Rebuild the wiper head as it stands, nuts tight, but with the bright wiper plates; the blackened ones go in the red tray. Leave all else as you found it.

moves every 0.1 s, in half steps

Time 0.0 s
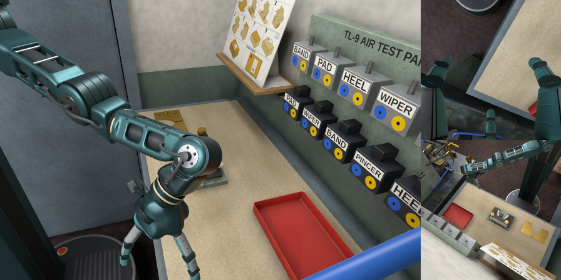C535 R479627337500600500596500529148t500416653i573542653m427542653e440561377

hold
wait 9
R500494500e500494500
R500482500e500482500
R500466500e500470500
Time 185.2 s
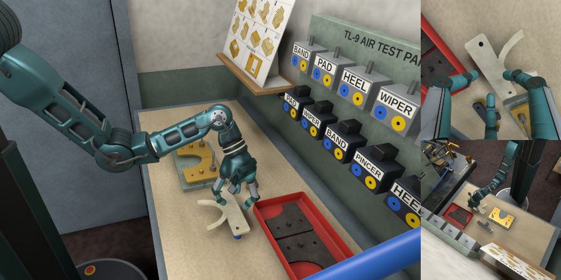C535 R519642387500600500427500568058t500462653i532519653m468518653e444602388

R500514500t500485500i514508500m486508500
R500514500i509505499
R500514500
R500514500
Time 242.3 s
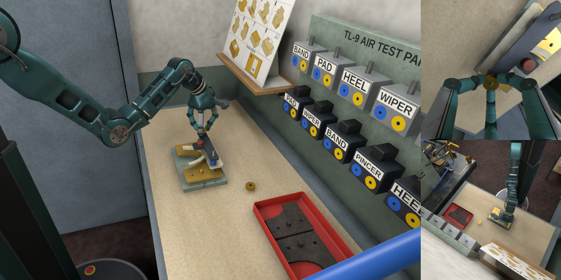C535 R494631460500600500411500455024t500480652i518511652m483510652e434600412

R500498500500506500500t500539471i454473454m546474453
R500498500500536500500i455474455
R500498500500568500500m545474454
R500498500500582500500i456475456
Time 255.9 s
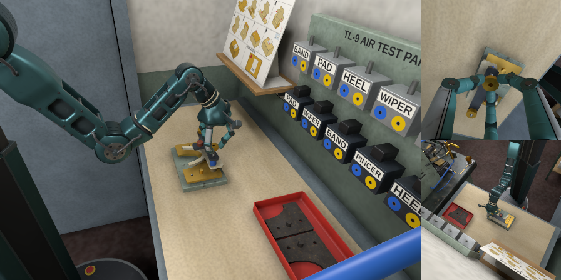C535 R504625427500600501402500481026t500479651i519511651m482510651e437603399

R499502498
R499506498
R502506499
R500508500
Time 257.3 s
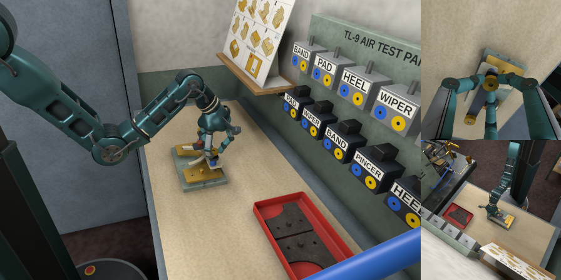C535 R504630427500600501402500481026t500478651i519511651m482510651e435605398

R500506500500544500500
R500504500500580500500
R500504500498598501500
R500504500498602501500
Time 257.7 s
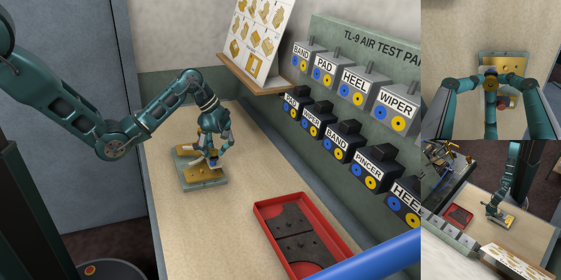C535 R504631427500600501405500530025t500479651i519511651m482510651e436603402

R500504500498604501500
R500504500497596500500
R500504500497560500500
hold
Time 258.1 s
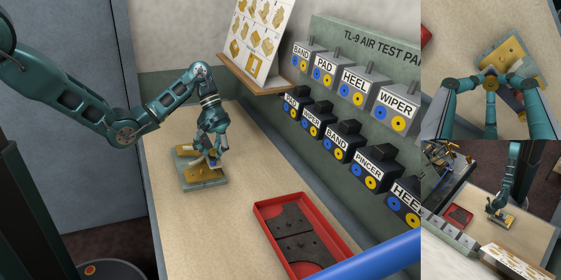C535 R504631427501600500441500581025t500479651i519511651m482510651e442598408

R500502500500504500500
hold
hold
Rt500506498i492496497m508494496
R500502500500496503500t500502499i497498499m503498499
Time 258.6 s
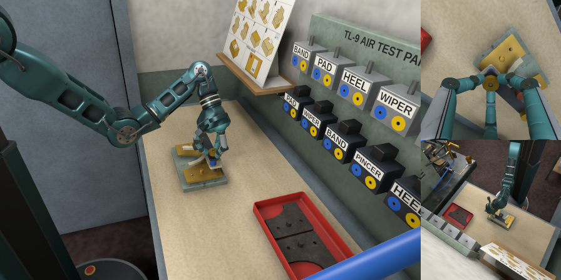C535 R504631427501600500442500582026t500478651i519511651m482510651e442598408

R500498500500488503500t500499500i501500500m499500500
R500496500500476500500t500499500i501501500m499501500
R500496500500448500500t500498500i502501500m498501500
R499498498500424500500t500498500i502501500m498501500
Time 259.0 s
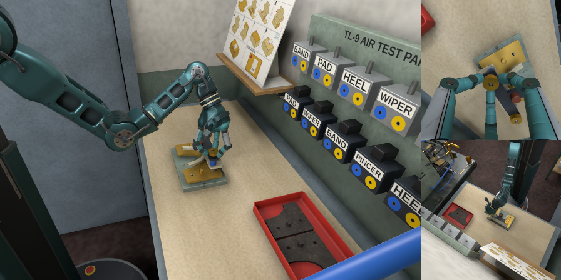C535 R504630427500600500421500561030t500476652i521512651m480512652e440599406

R499498498500414500500t500494500i505503500m494503500
R499500498502412499500t500493500i506503500m493504500
R500500500502410499500i505503501
R499500496500418500500t500497501m496502501
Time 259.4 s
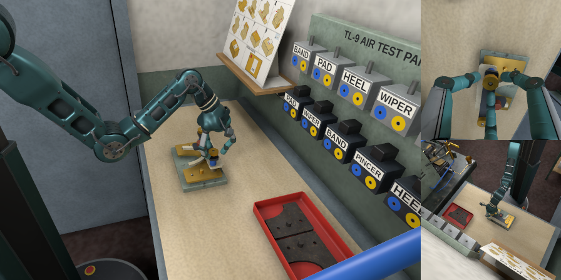C535 R504630427500600500400500499044t500469652i526515652m473515652e435604400

R490500474500450500500i502501501
R487500455500482500500
R521500479
R554500519
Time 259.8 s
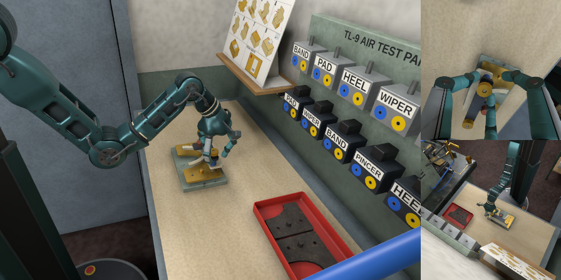C535 R505630422499600500401499484050t500468653i527516653m468519654e435605396

R536500556
R494502569m507496498
R448502535
R426500491m501499500
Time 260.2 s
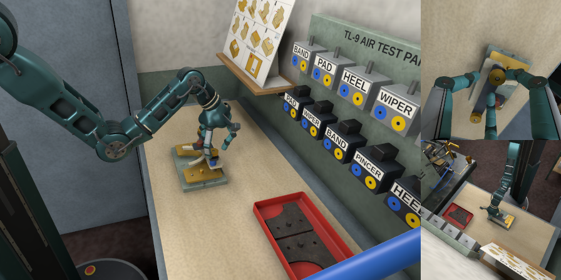C535 R502630431500600500401500484050t500468653i531518653m472516652e436603400

R459500450i493496498
R512500431i498499499
R553504457t500507498
R569502509t500505498
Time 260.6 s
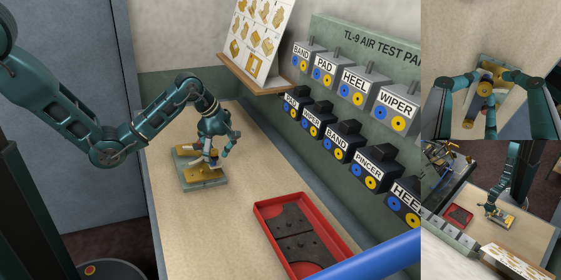C535 R506630422499600501401499484051t500468652i528516652m467519654e434605396

R536498553t500501499
R490500570m507496498
R448502538t500499501
R428500491
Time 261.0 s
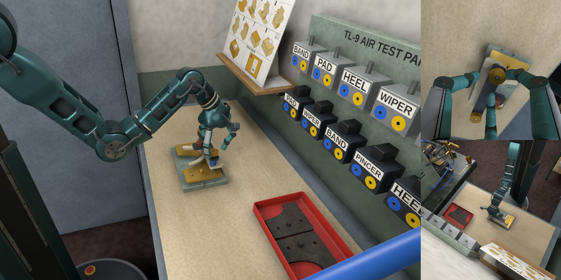C535 R502630431500600500401500484050t500468652i531518653m472516652e436604400

R460500448i493496499
R513500430i498499500
R553504457t500508498
R569502509t500506498
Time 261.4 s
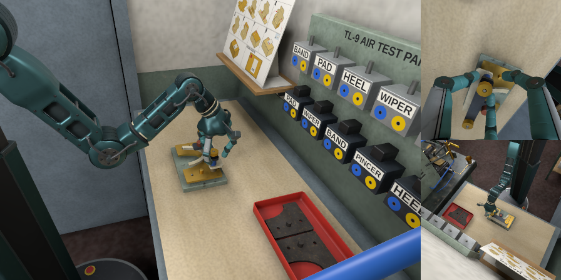C535 R506630422499600501401499484051t500468653i528516652m468519653e434605396

R536498553t500501499
R491500569
R448502538
R428500491
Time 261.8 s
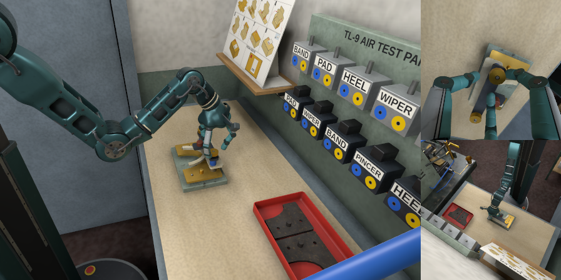C535 R502630431500600500401500484050t500468652i532518653m472516652e436604400

R461500446i492496498
R512500429i497499499
R553504457t500507499
R569500509t500506499
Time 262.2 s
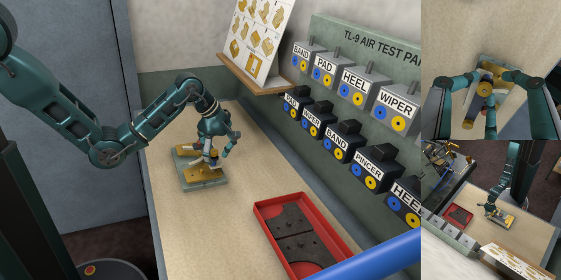C535 R506630422499600501401499484051t500467652i527516652m468519653e434605396

R537498555t500501500
R492500570i501500501
R447502536
R427500489
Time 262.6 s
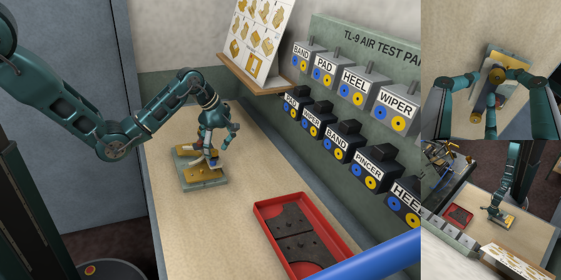C535 R502630431500600500401500484050t500468652i532518653m472516652e435604400

R460500448i492496498
R513500430i497499499
R553504457t500508499
R569500509t500506499
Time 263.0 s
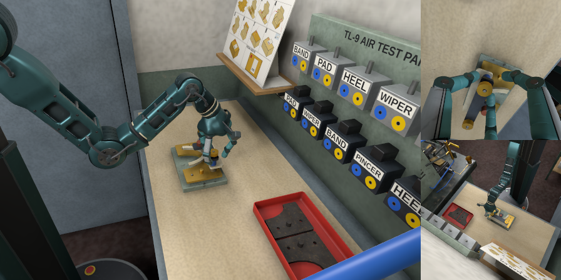C535 R506631422499600501401499484051t500468653i527516652m468519653e434605396

R536498553t500501500
R491500569
R448502538
R428500491
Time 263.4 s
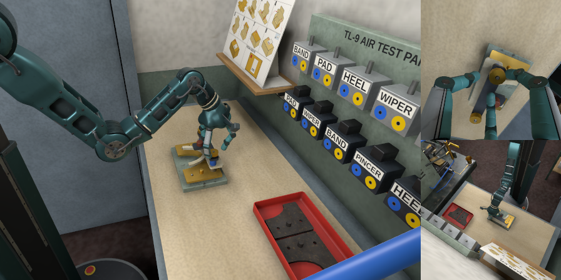C535 R502631431500600500401500484050t500468653i531518653m472516652e435604400

R460500448i493496499
R512500429i498499500
R553504457t500507498
R569500509t500506498
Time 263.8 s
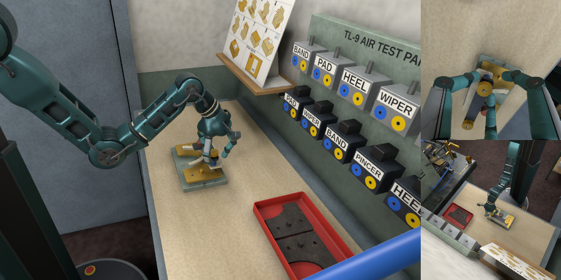C535 R506631422499600501401499484051t500467652i528516653m468519653e434605395

R537498555t500501500
R492500570
R447502536
R427500489
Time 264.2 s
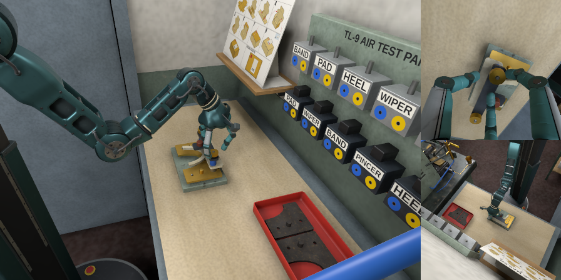C535 R502631431500600500401500484050t500468653i531518653m472516652e435604400

R460500448i493496498
R513500430i498499499
R553504457
R569500509t500506498
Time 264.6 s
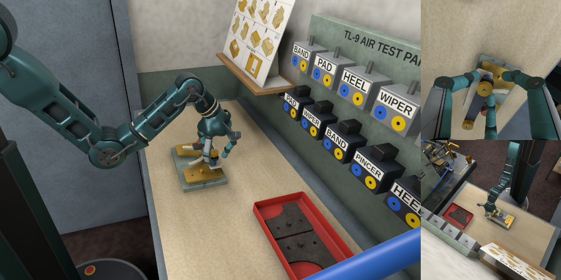C535 R506631422499600501401499484051t500467653i528516652m467519653e434605396

R536498553t500501499
R491500569
R447502536
R427500489
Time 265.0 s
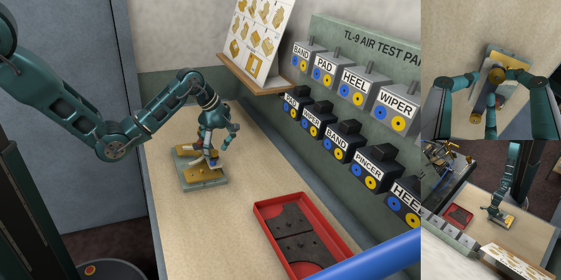C535 R502631431500600500401500484050t500468652i531518653m472516652e435604400

R461500449i493496499
R513500430i498499500
R553504457t500508499
R569500509
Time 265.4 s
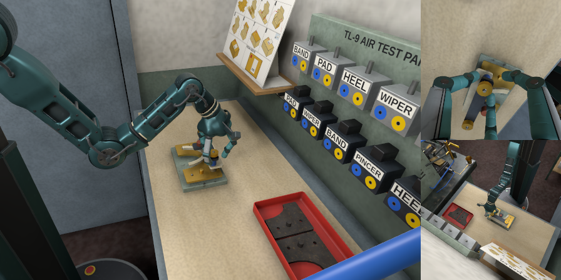C535 R506631422499600501401499484051t500468652i528516652m468519653e434605395

R536498553t500501500
R492500570
R448502538
R428500494
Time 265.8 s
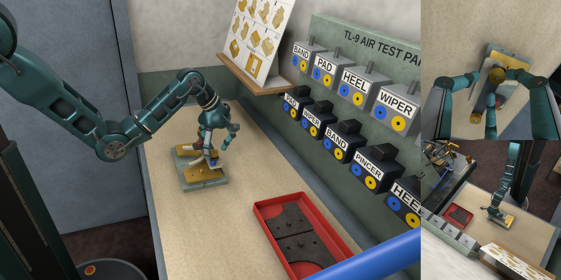C535 R502631431500600500401500484050t500468652i532518653m472516652e435604400

R471500473i492495498
R526500472i497499499
R535502480
Ri501500500
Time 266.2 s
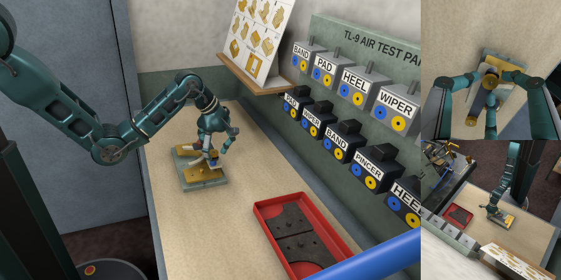C535 R504631427500600500401500485047t500468652i527516652m472516652e434605398

hold
hold
hold
hold
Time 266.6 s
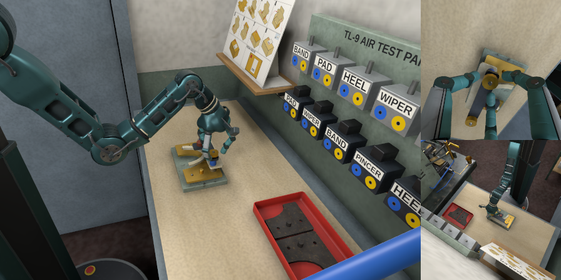C535 R503631427500600500401500485047t500468652i528516652m472516652e435605398

hold
hold
hold
R489500475
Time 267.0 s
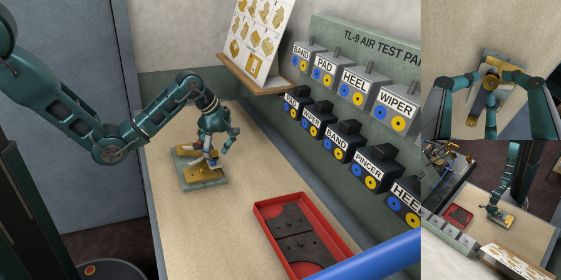C535 R504631426500600500401500485047t500468652i528516652m472516652e435605398

R487500455
R523500477
R557500519
R536500556
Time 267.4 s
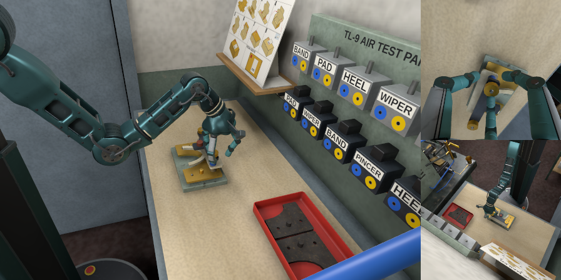C535 R508631425500600501401500484051t500468652i528516652m467519653e437604397

R494502569
R448502535
R426500491
R457498450i492495499
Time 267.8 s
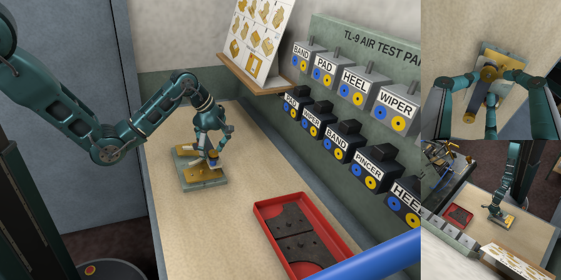C535 R499631429501600501401501484051t500465653i529517652m472516652e432606399

R512498431i497499500
R554504455
R570504508t500505499i501500500
R536500553t500501500
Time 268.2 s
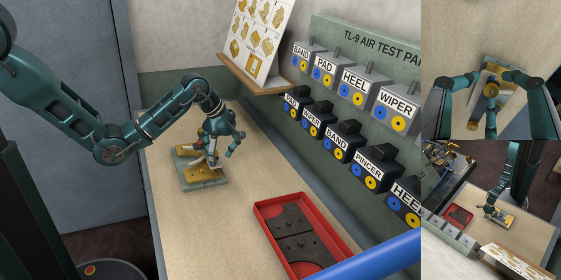C535 R509631425499600501401500484052t500468652i528516652m467519653e437604397

R494496572
R446500539
R426500491
R460498448i492496498
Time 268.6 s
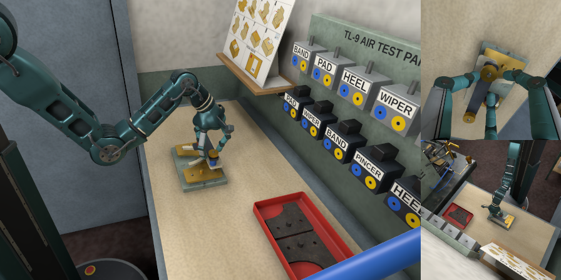C535 R499631429500600501401501484050t500465653i529517652m472516652e432606399

R512498429i498499500
R554504453
R569502506t500506498
R538500552t500501499
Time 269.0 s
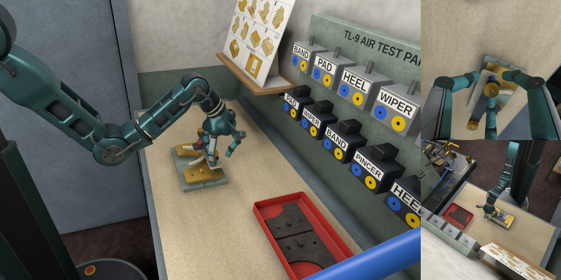C535 R508631425499600501401499484052t500468652i528516653m466520654e437604397

R497500569
R471500528t500499501
R469500477
R481500469i493496498
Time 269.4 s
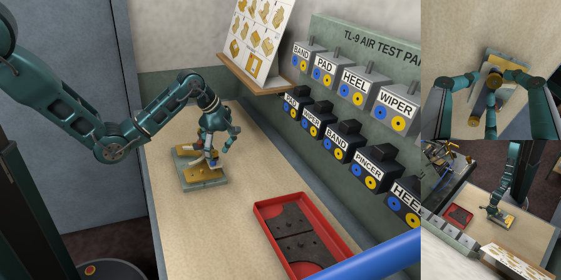C535 R504631427500600500401500485049t500468653i529517653m472516652e435604399

hold
Ri499499500
hold
hold
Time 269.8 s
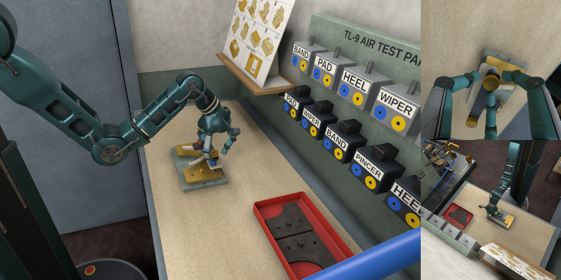C535 R504631427500600500401500485047t500468653i528516653m472516652e435605398

hold
hold
hold
R500500500
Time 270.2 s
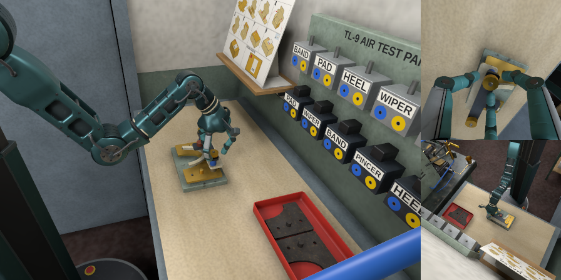C535 R504631427500600500401500485047t500468653i528516653m472516652e435605398

hold
Rt500506500i495497500m504498500
hold
Rt500506500i495497500
